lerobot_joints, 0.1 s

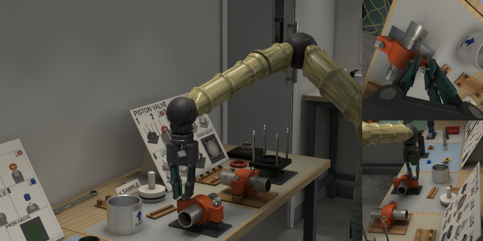R joints 128 43 53 114 112 72 -32, 668 -178 100, 0 1 -100, 100 0 0, 21. Torso joints 505. Camera 169 1319 683, 31 -92 -23, -95 -31 -2
{"j1.pos": 128.2, "j2.pos": 43.1, "j3.pos": 53.4, "j4.pos": 113.9, "j5.pos": 112.5, "j6.pos": 72.0, "j7.pos": -31.7, "grip.pos": 19, "t1.pos": 504.8}

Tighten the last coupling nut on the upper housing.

{"j1.pos": 128.0, "j2.pos": 42.1, "j3.pos": 53.7, "j4.pos": 113.8, "j5.pos": 112.8, "j6.pos": 71.7, "j7.pos": -31.0, "grip.pos": 19, "t1.pos": 504.8}
